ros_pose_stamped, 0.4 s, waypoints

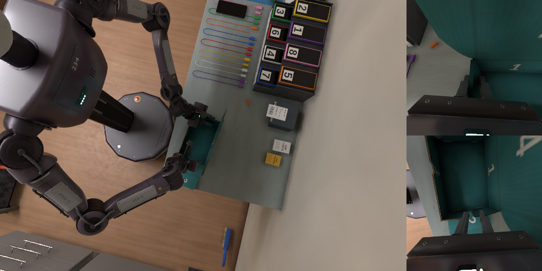R 488 -106 67, 19 17 -97, 98 -4 19, 25. L 512 101 43, 67 8 -74, -2 -99 -13, 23. Base. Camera 551 -105 1246, -4 11 -99, 94 33 -1
right_pose: {position: {x: 0.4882, y: -0.1064, z: 0.0672}, orientation: {x: 0.708, y: 0.694, z: 0.129, w: 0.006}}
right_gripper: {position: 0.0253}
left_pose: {position: {x: 0.5120, y: 0.1010, z: 0.0426}, orientation: {x: -0.931, y: 0.034, z: -0.358, w: 0.054}}
left_gripper: {position: 0.0230}
base: {forward: 0.0000, left: 0.0000, turn_left: 0.000}

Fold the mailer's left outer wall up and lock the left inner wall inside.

right_pose: {position: {x: 0.4865, y: -0.1080, z: 0.0603}, orientation: {x: 0.708, y: 0.695, z: 0.125, w: 0.005}}
right_gripper: {position: 0.0256}
left_pose: {position: {x: 0.5128, y: 0.1068, z: 0.0391}, orientation: {x: -0.931, y: 0.035, z: -0.358, w: 0.059}}
left_gripper: {position: 0.0132}
